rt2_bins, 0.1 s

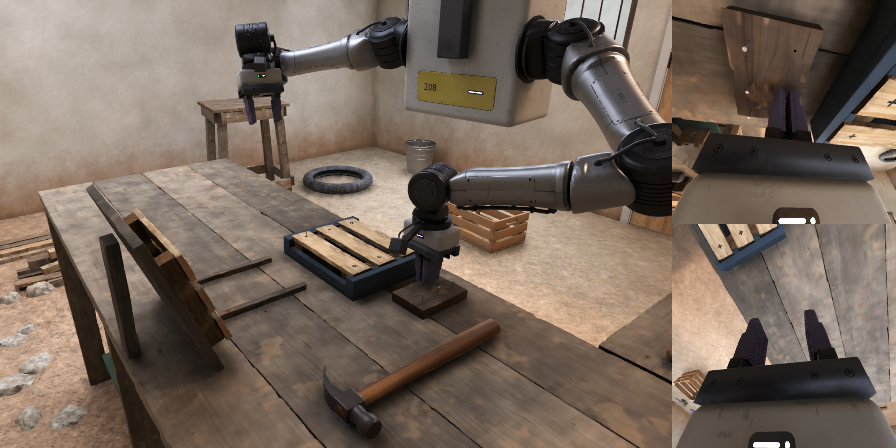R 420 -279 276, 12 32 -94, 94 -34 0, 48. L 390 181 42, 0 0 -100, -12 -99 0, 3. Base. Camera 1063 655 493, -62 -67 -40, -73 68 -1

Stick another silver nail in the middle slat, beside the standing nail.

0 128 128 128 128 128 128 126 128 128 129 128 128 128 254 128 128 128
